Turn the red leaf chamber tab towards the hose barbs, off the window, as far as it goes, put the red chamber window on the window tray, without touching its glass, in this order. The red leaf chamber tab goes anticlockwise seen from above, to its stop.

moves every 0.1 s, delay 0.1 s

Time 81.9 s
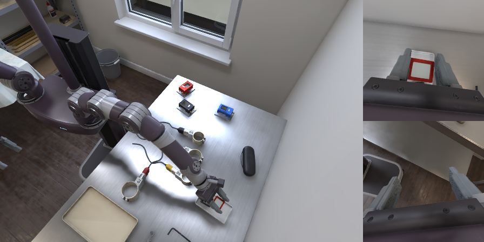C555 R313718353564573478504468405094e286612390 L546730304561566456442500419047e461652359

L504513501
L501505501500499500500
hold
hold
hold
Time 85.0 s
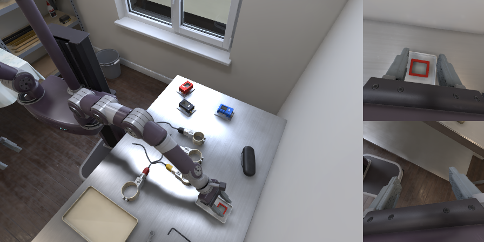C555 R313718353564573478504468405094e286613391 L545728305562565456442500418055e460651360

L473461518
L476471516
L483478513
L489488508
L494495504
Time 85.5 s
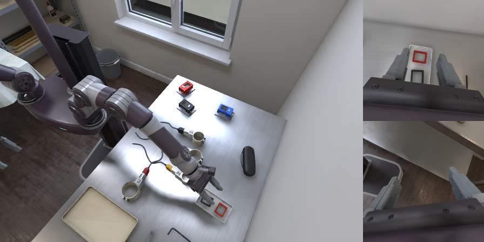C555 R313718353564573478504468405094e286612390 L535714311562565456442500418055e451637366

hold
hold
hold
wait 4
L499498500
hold
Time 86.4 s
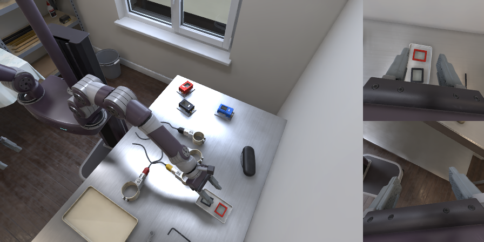C555 R313718353564573478504468405094e286612390 L535714311562565456442500418055e450636366

L499499501
hold
hold
hold
hold
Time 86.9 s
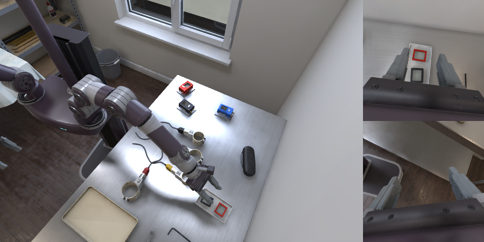C555 R313718353564573478504468405094e286612390 L535714311562565456442500418055e450636366

hold
hold
hold
hold
hold
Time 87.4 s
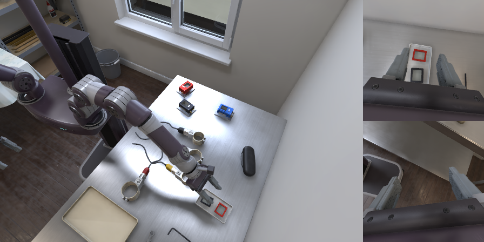C555 R313718353564573478504468405094e286612390 L535714311562565456442500418055e450636366

done
